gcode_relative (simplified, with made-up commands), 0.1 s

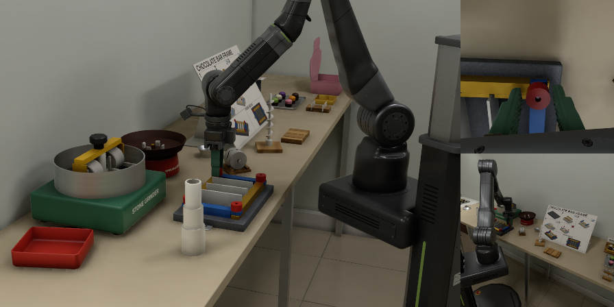R 304 368 56, 0 0 -100, 65 -76 0, 34. Base. Camera -958 1314 639, 75 -58 -32, -61 -79 1

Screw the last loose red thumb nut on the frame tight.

G91 G1 X0.0 Y0.0 Z0.0 A0.0 B0.0 C0.0 S0.3
